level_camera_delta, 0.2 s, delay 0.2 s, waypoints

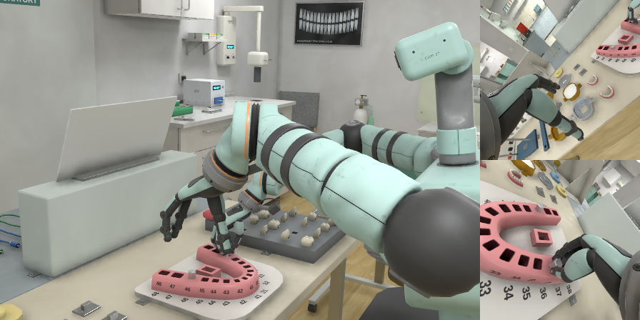R -18 498 1157, -1 100 -2, -98 -1 -17, 8, tips 11 29 103, 20 50 105, 5 49 104. L -55 289 706, 0 100 0, 86 0 -52, 81, tips 13 10 103, 18 -89 104, 3 -90 105. Base. Camera 556, 1 23 97, 100 -2 0

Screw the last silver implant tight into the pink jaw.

R499500498498602498492t503504500i500497500m501499500 L500500500500500500500 B500500500
